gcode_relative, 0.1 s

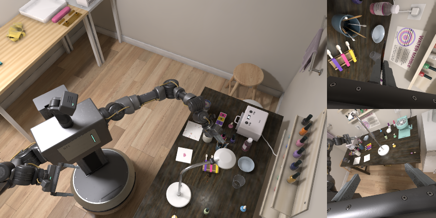R 367 -97 450, 41 69 -60, 68 -66 -31, 110. L 550 694 220, 72 27 -64, 60 22 77, 6. Base. Camera 910 42 1583, -46 31 -83, 58 82 -2

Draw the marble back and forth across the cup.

T2 G91 G1 X-24.4 Y11.3 Z1.9 A-5.1 B-1.3 C3.8 S0.0
